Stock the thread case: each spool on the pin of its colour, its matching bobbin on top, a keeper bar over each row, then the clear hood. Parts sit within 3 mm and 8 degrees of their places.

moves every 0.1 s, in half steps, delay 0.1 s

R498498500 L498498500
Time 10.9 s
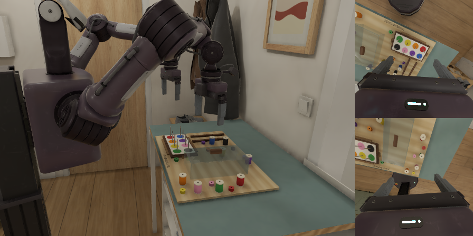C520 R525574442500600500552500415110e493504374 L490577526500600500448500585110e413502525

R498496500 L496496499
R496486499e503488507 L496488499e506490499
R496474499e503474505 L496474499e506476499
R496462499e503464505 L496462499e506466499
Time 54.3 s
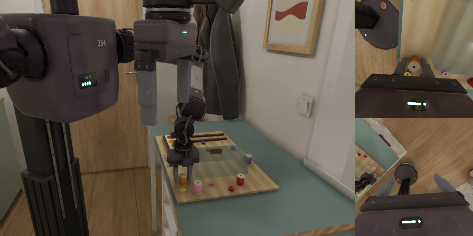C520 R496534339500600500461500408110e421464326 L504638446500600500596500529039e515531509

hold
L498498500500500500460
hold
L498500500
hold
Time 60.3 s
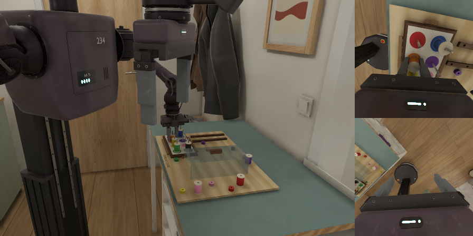C520 R496534339500600500461500408110e422463325 L493635532500600500596500529040e439518553

hold
L498498498
hold
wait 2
L498474500
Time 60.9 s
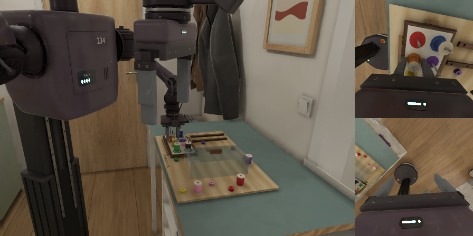C520 R496534339500600500461500408110e422463325 L493635532500600500596500529040e439518553

L498448500e470492497
L494432499e462492494
L496428497e470488495
L500442488e486494500
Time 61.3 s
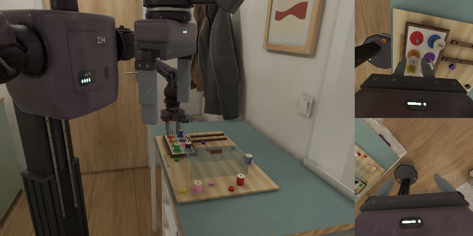C520 R496534340500600500461500408110e422463325 L493623532501600500596499529040e431516552

L504462474e506498503
L513482447e533502509
L517498420e561508512
L521508406e584516509
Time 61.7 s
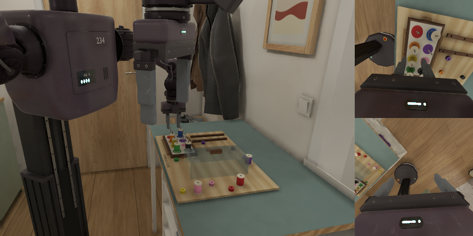C520 R495534339500600500461500408110e422463325 L494617525501600500596499529040e433516553

L522510400e603514504
L522510400e614512494
L522508400e624508486
L522502400
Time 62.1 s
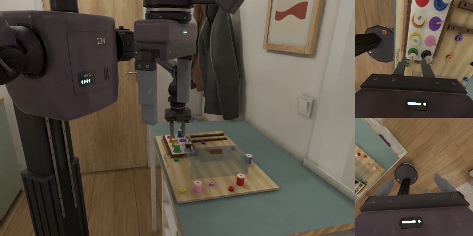C520 R496534339500600500461500408110e422463325 L501619501500600500596500529040e462519552

L520500400
L522498400
L522496400
L522494400
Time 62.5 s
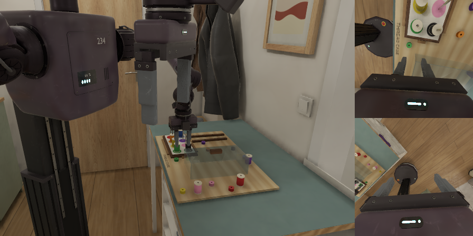C520 R496534339500600500461500408110e422463325 L506620479500600500596500529040e490518541

L522492400e603492415
L522494400e591492403
L522498400
L522512400
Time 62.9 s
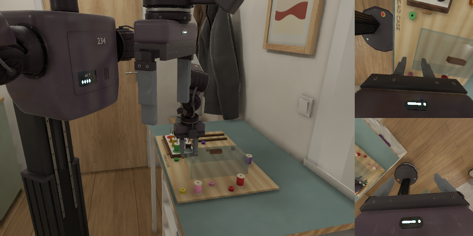C520 R496534339500600500461500408110e422463325 L512619457500600501596500529040e510518520

L522526404
L517532418
L514530435
L509520459
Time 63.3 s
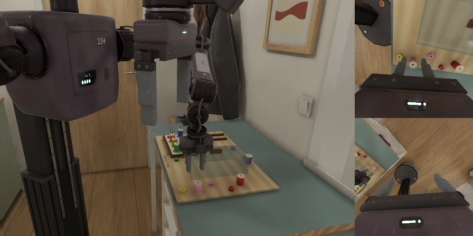C520 R496534339500600500461500408110e421463325 L516625437500600501596500529040e519522501

L503508480
hold
hold
L498500502
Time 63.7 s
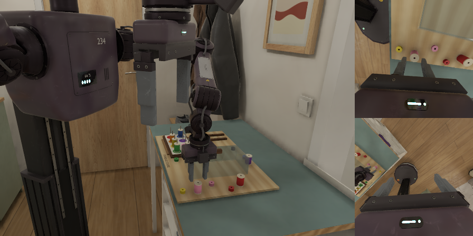C520 R495534339500600500461500408110e421463325 L517627433500600500596500529040e520523498

hold
hold
hold
L500498502
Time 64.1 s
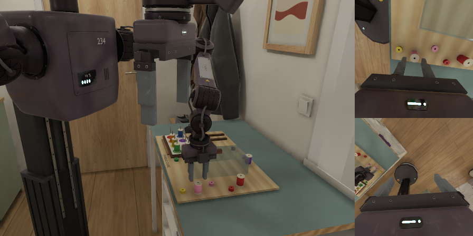C520 R496534339500600500461500408110e421463325 L517627433500600500596500529040e520523498

L499498504
hold
hold
hold
L498510502e502502490
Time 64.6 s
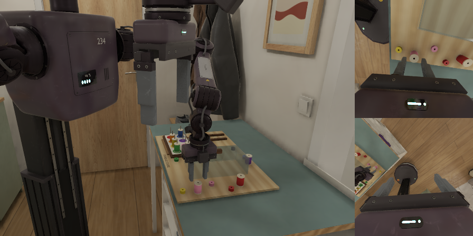C520 R496534339500600500461500408110e421463325 L518627433500600500596500529040e519523498

L498526502e502508488
L500542500e502518488
L500552500e501528484
L498538500e500522488
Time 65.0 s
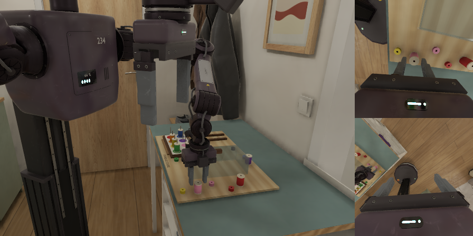C520 R495534339500600500461500408110e421463325 L518634433500600500596500529040e520527496

L498518500e499512492
L498506502e500504498
Le500502498
hold
